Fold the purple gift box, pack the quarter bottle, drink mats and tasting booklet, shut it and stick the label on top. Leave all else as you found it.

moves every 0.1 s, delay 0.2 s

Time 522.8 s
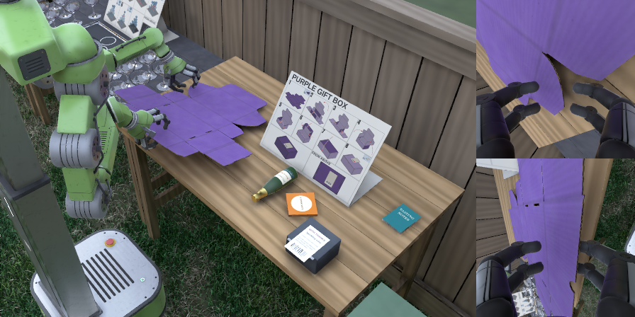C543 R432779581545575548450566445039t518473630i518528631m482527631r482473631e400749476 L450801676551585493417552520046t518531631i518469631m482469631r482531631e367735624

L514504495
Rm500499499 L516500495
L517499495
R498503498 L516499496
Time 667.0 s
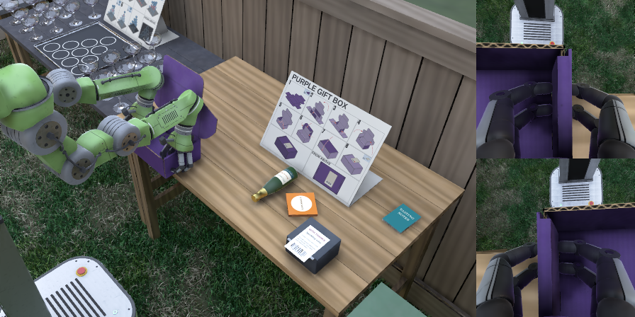C543 R444806562475590465430508571005t518489629i518510628m482511628r482489628e414733523 L403807605466592478433493574007t518512628i518489628m482489628r482511628e360731579

L500501502 B529506499
B533506499
B530505499
B519504500
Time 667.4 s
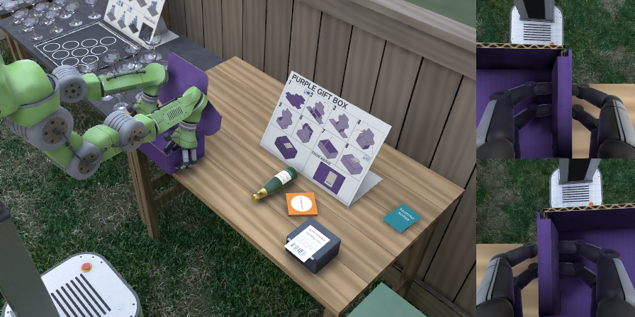C543 R448806568474590465430507571005t518489629i518510628m482511628r482489628e419732529 L407806612466592478433493574007t518512628i518489628m482489628r482511629e365731585

hold
hold
Lm500502499
hold
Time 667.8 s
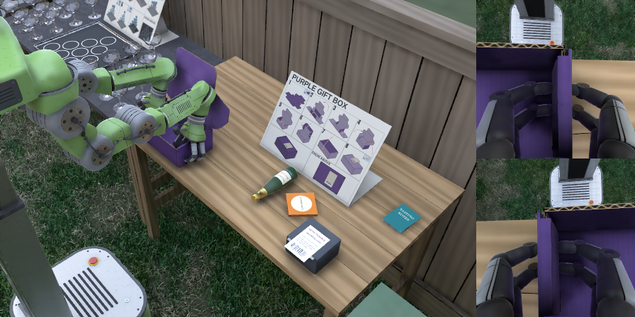C543 R454807575475591466430508571005t518489629i518510628m482511628r482489628e423733535 L413807619466592479433493574007t518512628i518489628m482489628r482511629e369731592

hold
hold
hold
hold
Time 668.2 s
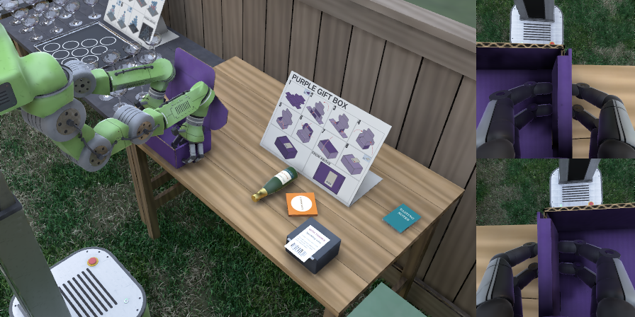C543 R453806574474590465430508571005t518489629i518510628m482511628r482489628e423732535 L412807618466592478433493574007t518512628i518489628m482489628r482511629e369731592

Rt501511492i499484489m499484489r499518487
hold
R499500499500500500500t500506496i499491495m499491495r499511494 L499500500500500500500t500500501i500501499m500501499r500497498
Rt499501500i500499500m500499500r500501500 Lt500505502i500495501m500495501r500503500
Rt499499500i500501500m500501500r500499500 L499499499t500511503i500488502m500488502r500511501
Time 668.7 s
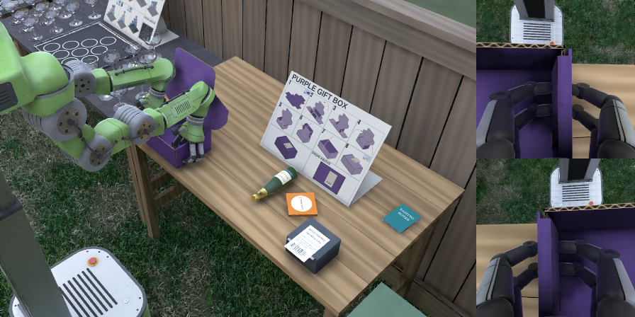C543 R453806574475590466430507571005t519489629i518510628m482511628r482489628e423733535 L412807618466592478433493574007t518512628i518489628m482489628r482511629e369731592

Rt500498500i500501500m500502500r500498500 Lt500513502i500486503m500486503r500514502
Rt500498499i500502499m500502499r500498499 Lt500509501i500489502m500489502r500512502
Rt500497500i500503500m500503500r500498500
Rt500492501i500509501m500508501r500492501
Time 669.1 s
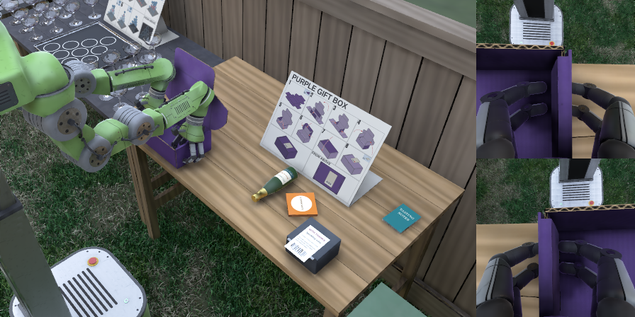C543 R453806574475591466430508571009t518487629i518511628m482512629r482488629e423733535 L412807618466592479433493574030t518524631i518478630m482478630r482522630e369731592

R500500500t500488502i500513502m500512502r500488501
Rr500489501
Rt501494501i500507501m500507501r500493501
R499500499
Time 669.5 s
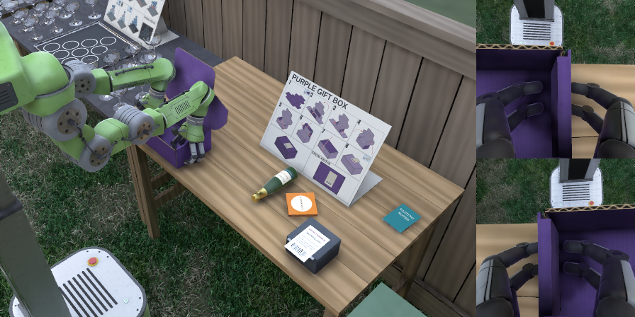C543 R453806574475591466430508571028t518477630i518521629m482521630r482479630e423733535 L412807618466592479433493574036t518526631i518474631m482474631r482526631e369731592

Ri500502501
Rr500499500
hold
hold
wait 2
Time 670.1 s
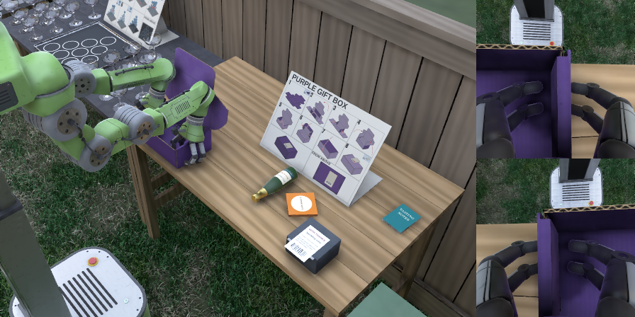C543 R453806574475591466430508571037t519473631i518526631m482525630r482474630e423733535 L412807618466592479434493574036t518526631i518474631m482474631r482526631e369731592

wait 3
R501493500503500498500 L501493501502500497500
R504477502509500494500 L503477503505499491500
R506464504513500491500 L504463504508499486500
R505459503515500489500 L503457504509499484500
R506460500515500489500 L501460505508500486500
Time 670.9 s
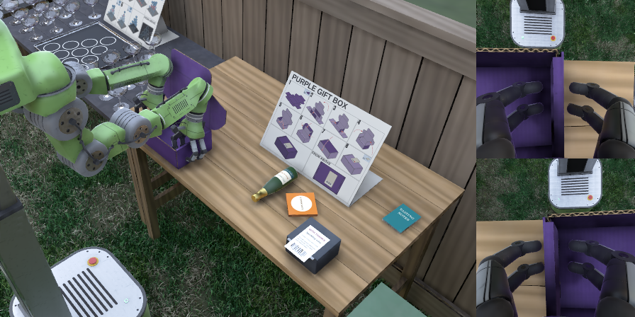C543 R455800575480595474431505572037t519473631i518526631m482525630r482474630e421733531 L414801619474595483432495574036t518526631i518474631m482474631r482526631e366731590

R507463493513500491500 L496467508507503488500
R508468481510499492500 L488476511506508491500
R508472466507500494500 L478485513505513494500
R506479464504500496500 L471489514504517497500
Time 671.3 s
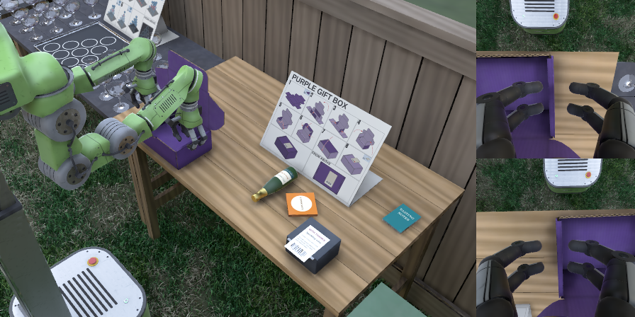C543 R458784574495600495431500572037t519473631i518526631m482525630r482474630e413733520 L413785622494600496434499575036t518526631i518474631m482474631r482526631e354730583

R502489479 L468491514503518497500
R500497493 L468492515503517497500
L468492516504517498500
L469492516504517498500
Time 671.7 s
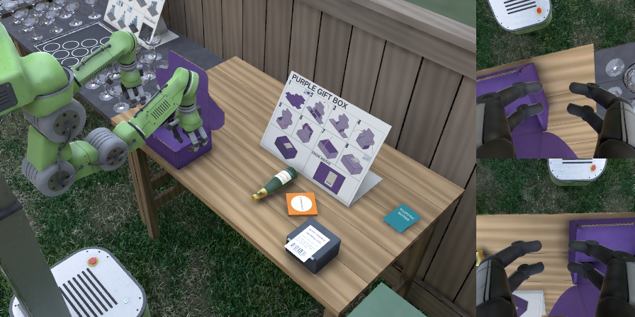C543 R460777564500600501431499572037t519473631i518526631m482525630r482474630e408733510 L401780629501600502454499589036t518526631i518474631m482474631r482526631e344733580

R500500500 L469492515504517497500
L469491514504517497500
L469491513504517498500
L474493511503514498500
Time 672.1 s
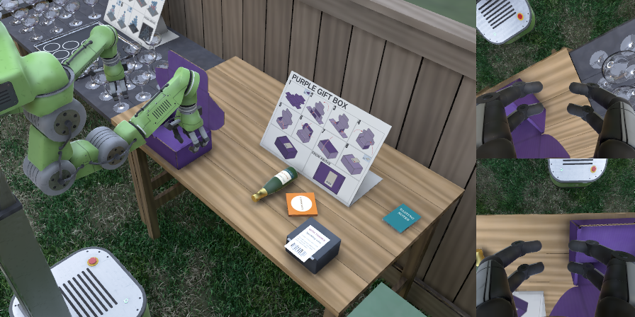C543 R461777564500600500431500572037t519473631i518526631m482525630r482474630e408733510 L388777636507600507478494597036t518526631i518474631m482474631r482526631e335736577

L487497506502507499500
hold
hold
hold
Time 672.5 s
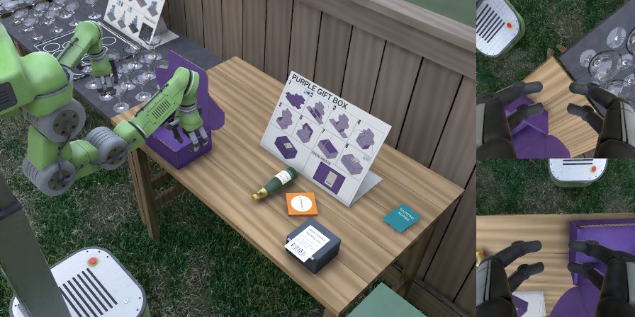C543 R460777564500600500431500572037t519473631i518526631m482525630r482474630e409733510 L380775640511599510494491599036t518526631i518474631m482474631r482526631e331739575

L499499499
L498499499
R498499498 L497499499
R498499498 L497499499
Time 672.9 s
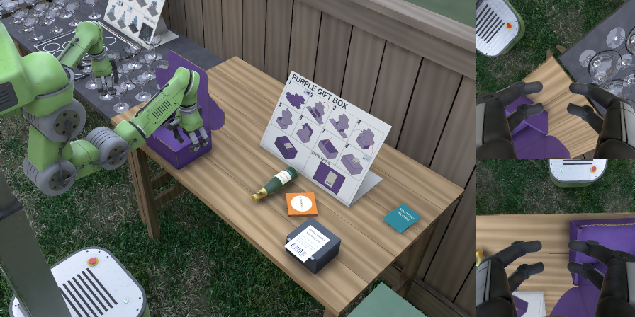C543 R461777564500600500431500572037t519473631i518526631m482525630r482474630e408733510 L380775640510599510494491599036t518526631i518474631m482474631r482526631e331739575

Le502504503
hold
hold
hold
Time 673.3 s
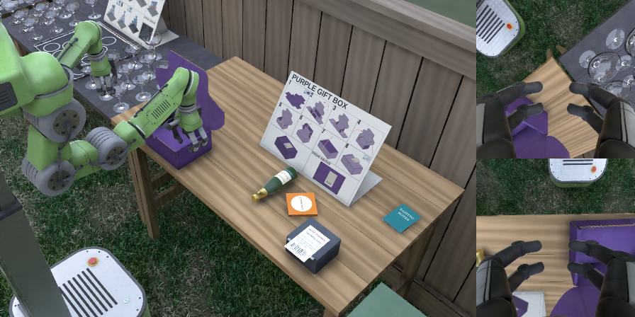C543 R460777563500600500431500572037t519473631i518526631m482525630r482474630e408733510 L379774640510599510493491599036t518526631i518474631m482474631r482526631e330739574

Rt500498503i500503504m500504504r500497504
Rt500487510i500515512m500516512r500485512
Rt500471516i500533517m500533517r500467517
Rt500463513i500541512m500541512r500459512
Rt500466505i500529505m500529505r500471505
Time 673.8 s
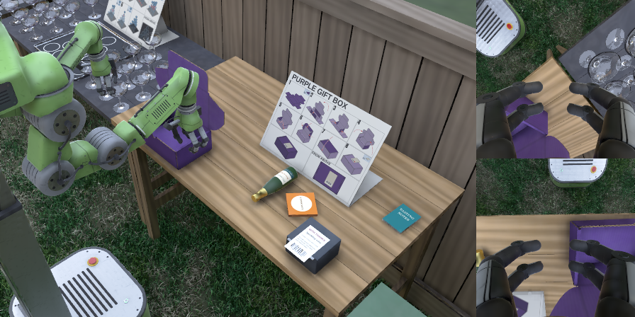C543 R460777563500600500431500572045t519470635i518530635m482530635r482470635e408733510 L379775640510599510494491599036t518526631i518474631m482474631r482526631e331739575

Ri500518499m500518499r500482499
Rm500507499r500493499
hold
hold
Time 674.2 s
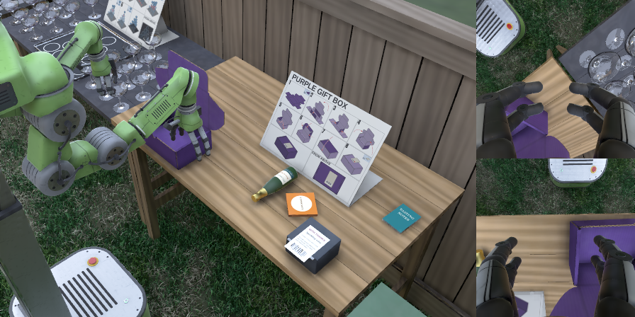C543 R460777563500600500431500572126t519429647i518570647m482570647r482430647e408733510 L379775640510599510494491599036t518526631i518474631m482474631r482526631e331739575

B505496500
B515487500
B526477500
B532472501
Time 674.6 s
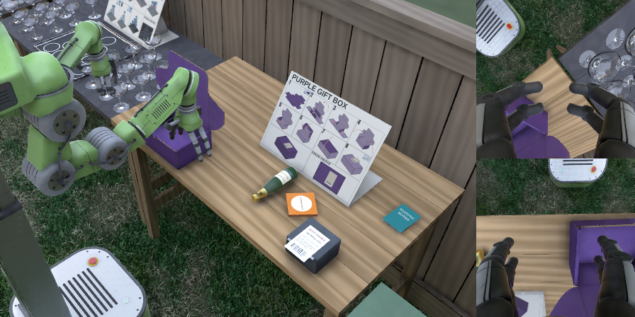C543 R461777563500600500431500572126t519426646i518574647m482574646r482426647e409733510 L379774640510599510494491599036t518526631i518474631m482474631r482526631e331739575

B530473501
B522481500
B510492500
hold
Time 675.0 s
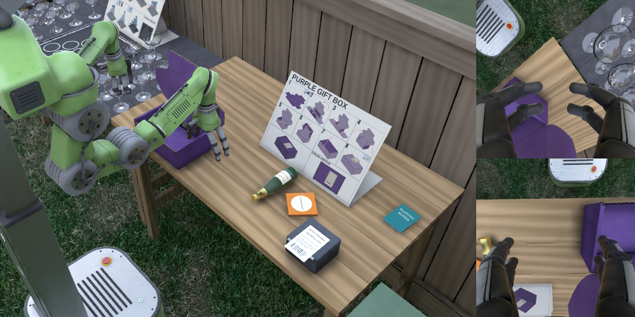C543 R478778564499600500431499572126t519426646i518574647m482574646r482426647e425733510 L397775640510599510493491599036t518526631i518474631m482474631r482526631e347739575

hold
hold
hold
hold
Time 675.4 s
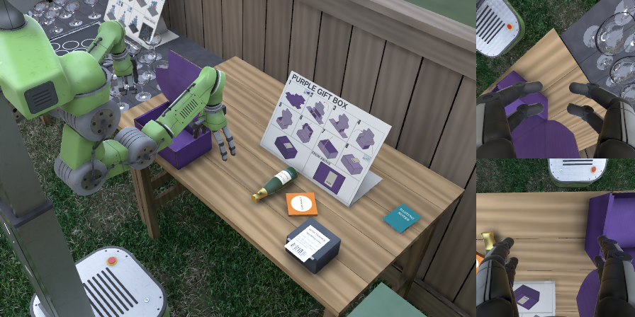C543 R479776564500600500431500572126t519426646i518574647m482574646r482426647e428733510 L398774640511599510493491599036t518526631i518474631m482474631r482526631e350739575

hold
hold
hold
hold
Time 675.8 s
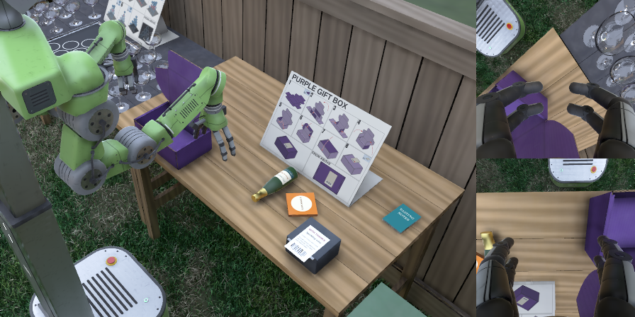C543 R481777565499600500431500572126t519426646i518574647m482574646r482426647e428733511 L400775641510599510493491599036t518526631i518474631m482474631r482526631e350739576

R513498494t500504500i500496500m500496500r500504500
R529499489t500510500i500491500m500491500r500509500
R535499488500499500500t500512500i500488500m500488500r500512500
R534498487t500510500i500489500m500488500r500511500
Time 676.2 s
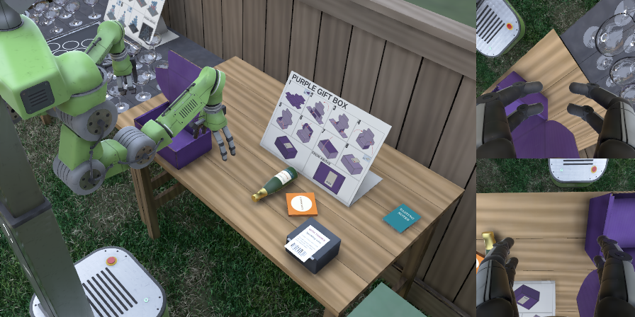C543 R482777564500600500431500572126t519427647i518573647m482573647r482427647e429733511 L398774640510599510493491599036t518526631i518474631m482474631r482526631e350739575

R532497486500499499500t500507500i500489500m500488500r500511500
R531497486t500505500i500489500m500488500r500511500
R532497487500499499500t500505500i500489500m500488500r500511500
R533497487t500506500i500489500m500495500r500511500
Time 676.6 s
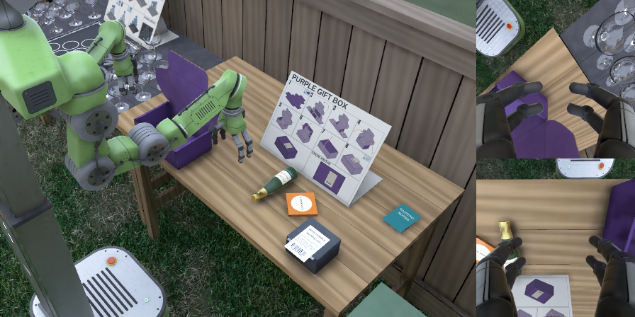C543 R497776559499600500430499571103t519441647i518559647m482558647r482441647e438731513 L399775640510599510493491599036t518526631i518474631m482474631r482526631e350739575

R533498487t500507500i500496500m500495500r500504500
R532498487500499499500t500508500i500496500m500496500r500504500
R531499488t500499500i500497500r500504500
R529501488t500508500i500481498m500482498r500519498
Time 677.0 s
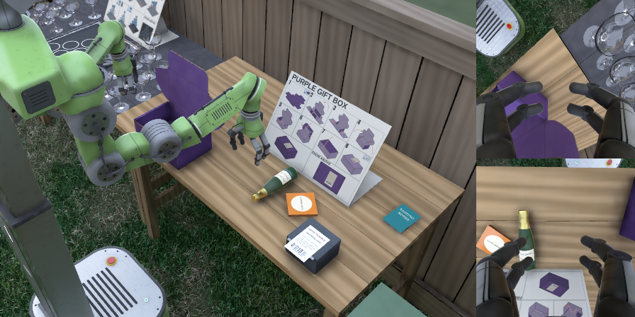C543 R511776553499600500429499571084t519448647i518547647m482549647r482453647e448729514 L399775640510599510493491599036t518526631i518474631m482474631r482526631e350739575

R526504489t500501500i500499500m500499500r500501500
R523508490t500504500i500498500m500498500r500502500
R519513493500499499500i500508501m500508501r500491501
R514515494i500505500r500495500
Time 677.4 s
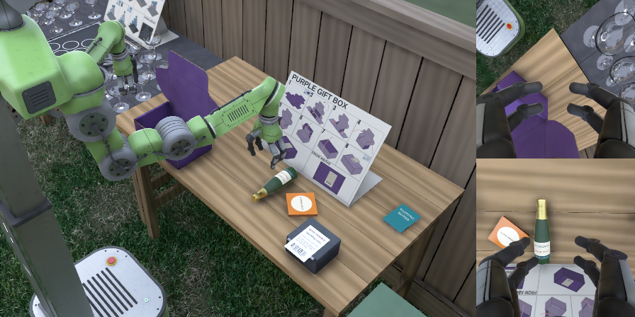C543 R525776549499600500429499570066t519454647i518537646m482537646r482464646e457728515 L399774640510599510493491599036t518526631i518474631m482474631r482526631e350739575

R507510497
R501503499
hold
R498499500
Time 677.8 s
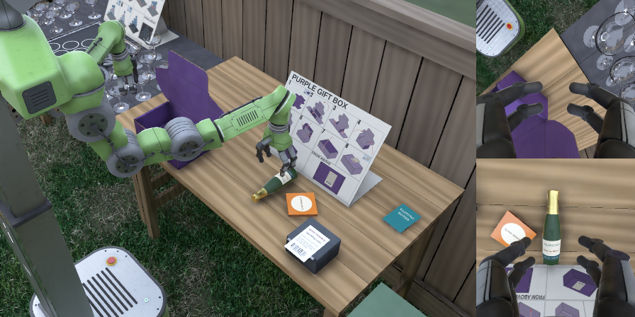C543 R531782546499600500428499569074t519454647i518544647m482544647r482456647e462728515 L399775640510599510493491599036t518526631i518474631m482474631r482526631e350739575

hold
hold
R499500500
R499500501
hold
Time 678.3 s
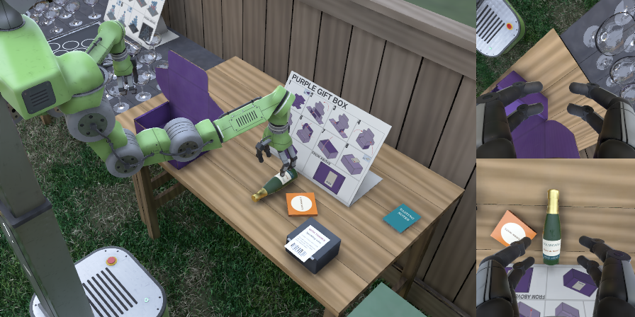C543 R531782546500600500428500569075t519454647i518545647m482545647r482455647e462729515 L399774640510599510493491599036t518526631i518474631m482474631r482526631e350739575

hold
hold
R501519498500505500500
R503538496500508500500
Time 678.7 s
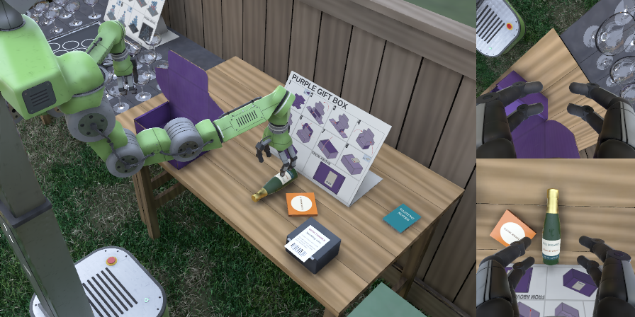C543 R531782547500600500428500569075t519454647i518545647m482545647r482455647e462729515 L399775640510599510493491599036t518526631i518474631m482474631r482526631e350739575

R502541496500507500500
R501535498500505499500
R500529499
R499523499
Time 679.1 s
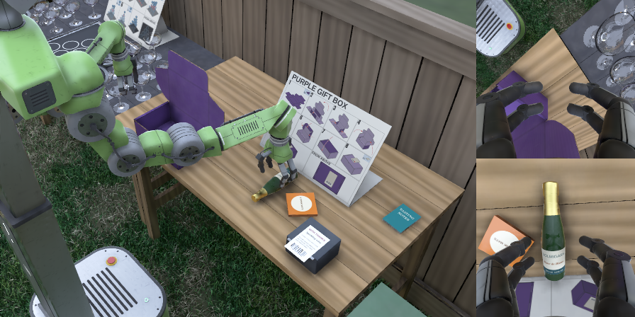C543 R533796546499600500435500576075t519454647i518545647m482545647r482455647e462733515 L399775640510599510493491599036t518526631i518474631m482474631r482526631e350739575

R499513499
hold
hold
R498499500
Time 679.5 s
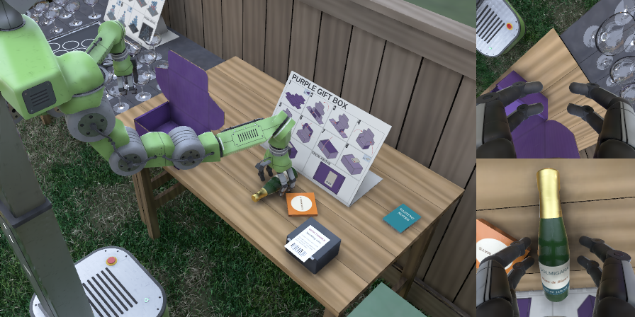C543 R533805545500600500435500576075t519454647i518545647m482545647r482455647e462736515 L399774640510599510493491599036t518526631i518474631m482474631r482526631e350739575

Rt500502500i500498500m500498500r500503500
Rt500508500i500492500m500492500r500508500
Rt500512500i500488500m500488500r500512500
Rt500512500i500488500m500488500r500512500
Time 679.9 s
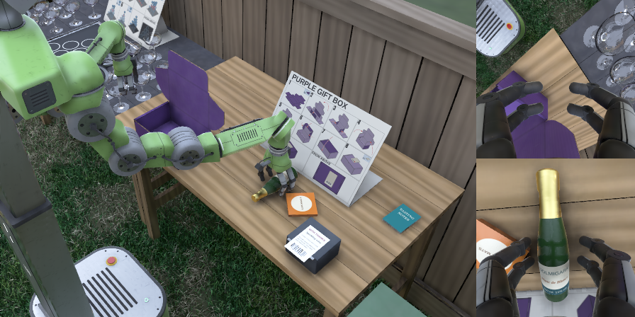C543 R533805546500600500436500576073t519455647i518544647m482544647r482456647e462737514 L399775640510599510493491599036t518526631i518474631m482474631r482526631e350739575

Rt500512500i500488500m500488500r500512500
Rt500512500i500488500m500488500
Rt500506498i500491498m500491498r500510498
Rt500514495i500479493m500476492r500524492
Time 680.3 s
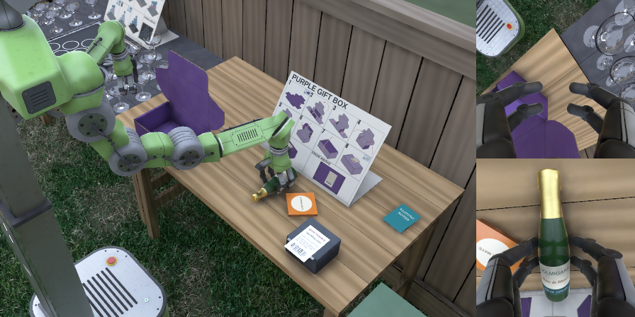C543 R533805545500600500436500576045t519470647i518531647m482531647r482468647e462737514 L399774640510599510493491599036t518526631i518474631m482474631r482526631e350739575

Rt500524490i500467485m500463483r500538484
Rt500525490m500463483r500538483
Rr500538484
Rm500464484
hold
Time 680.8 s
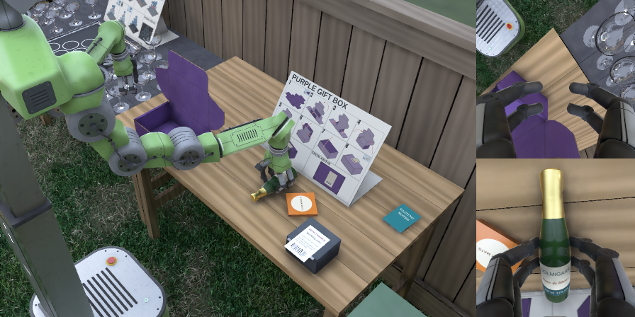C543 R533805546500600500436500576038t519472646i518526646m482529646r482470646e462737514 L399775640510599510493491599036t518526631i518474631m482474631r482526631e350739575

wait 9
R499497500
R499490500
R499481500
R499471500
R499462499e501490500
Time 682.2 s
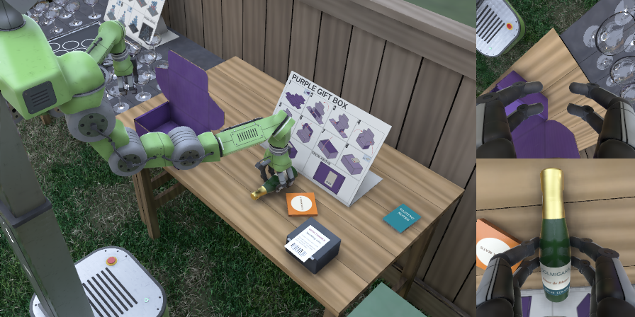C543 R533803546500600500436500576038t519472646i518526646m482529646r482470646e462736514 L399775640510599510493491599036t518526631i518474631m482474631r482526631e350739575

R499456499e503488501
R499454500e504483501 Le501500501
R499454500
R499456500
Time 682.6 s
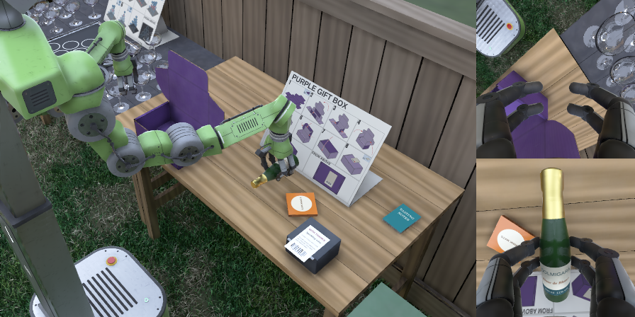C543 R533787546500600500436500576038t519472646i518526646m482529646r482470646e462733514 L399774640510599510493491599036t518526631i518474631m482474631r482526631e350739575

R499471499
hold
hold
hold
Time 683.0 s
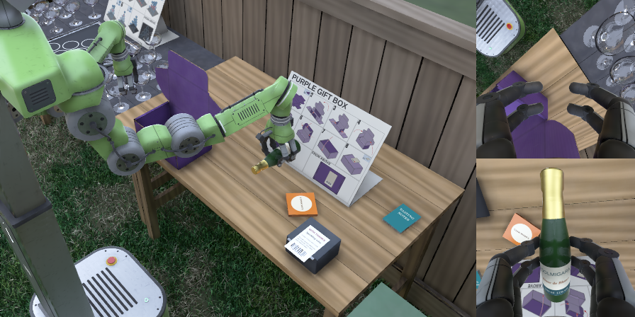C543 R533773545500600500435500576038t519472646i518526646m482529646r482470646e463725515 L399775640510599510493491599036t518526631i518474631m482474631r482526631e350739575

R479497509502509500500
R459496518504517499500
R450496522504520499500
R449496523504520500500
